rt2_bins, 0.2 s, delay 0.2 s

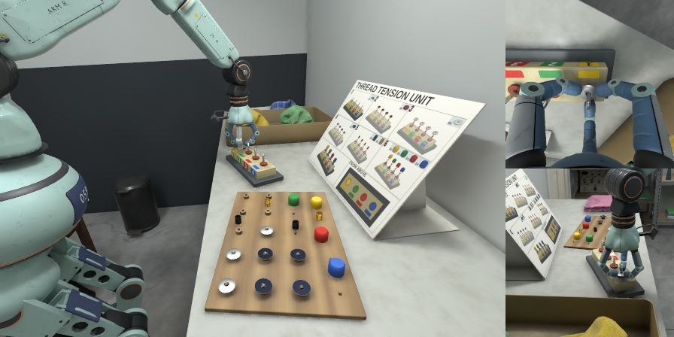R 550 90 814, 0 0 -100, 50 86 0, 22, tips 0 -21 132, 14 9 132, -16 9 132. Camera 237 -686 1118, 37 83 -43, 90 -43 -5

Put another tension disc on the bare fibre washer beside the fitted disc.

0 127 127 144 128 128 130 185 128 129 128 129 129 128 128 128 128
